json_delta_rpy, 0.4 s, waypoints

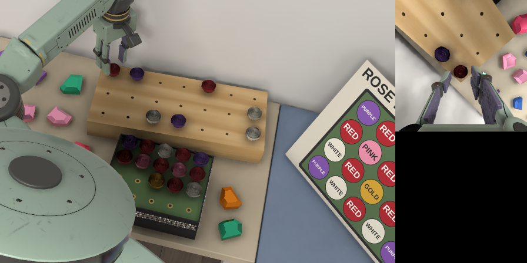R 730 311 107, 0 0 -100, -95 31 0, 42. Base. Camera -137 -300 1261, 56 23 -79, 54 -83 13

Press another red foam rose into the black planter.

{"arm": {"position": {"x": 0.5, "y": -1.2, "z": -11.7}, "rotation": {"roll": 0.0, "pitch": -0.1, "yaw": 0.0}}, "base": {"forward": -0.1, "left": 0.1, "turn_left": 0.0}}
